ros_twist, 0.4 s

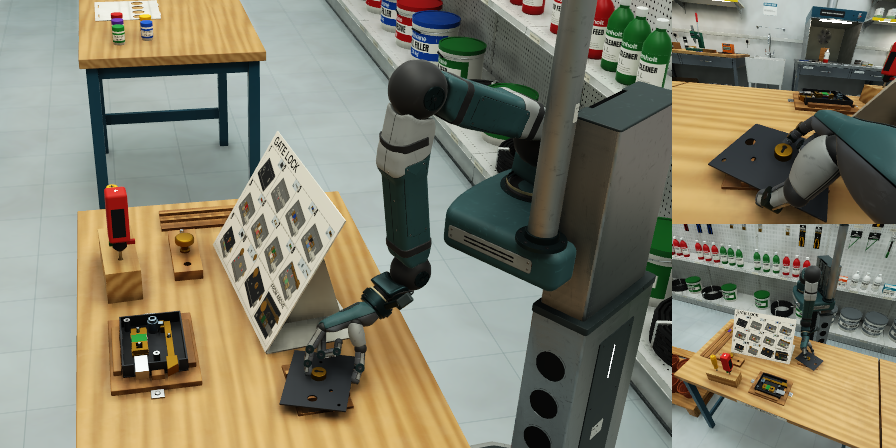R 151 469 27, -32 53 -79, 78 62 10, 47, tips 15 5 124, 16 89 125, 6 44 63. Base. Camera -753 1470 1080, 59 -65 -48, -73 -69 3

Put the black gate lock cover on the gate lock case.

twist: {linear: {x: -0.001, y: 0.001, z: 0.001}, angular: {x: 0.03, y: 0.02, z: -0.03}}
gripper: {position: 0.033}
thumb: {thumb_x: -0.005, thumb_y: -0.025, thumb_z: 0.000}
index: {index_x: -0.001, index_y: 0.025, index_z: 0.002}
middle: {middle_x: 0.000, middle_y: 0.000, middle_z: 0.000}
cmd_vel: {linear: {x: 0.000, y: 0.000}, angular: {z: 0.000}}
